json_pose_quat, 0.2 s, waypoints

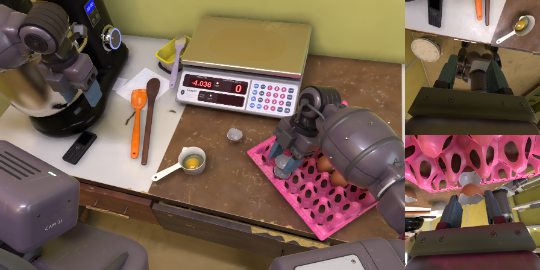R 619 -278 79, -38 33 -87, -66 -75 1, 43. L 558 159 286, 0 0 -100, 0 -100 0, 52. Camera 150 -321 818, 54 28 -80, 30 -95 -13
{"right": {"position": [0.619, -0.278, 0.079], "rotation": [0.088, -0.903, 0.344, 0.243], "gripper": 0.043}, "left": {"position": [0.558, 0.159, 0.286], "rotation": [0.001, 1.000, -0.001, 0.001], "gripper": 0.052}}

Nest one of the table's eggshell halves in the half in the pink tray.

{"right": {"position": [0.618, -0.277, 0.064], "rotation": [0.088, -0.903, 0.343, 0.243], "gripper": 0.042}}
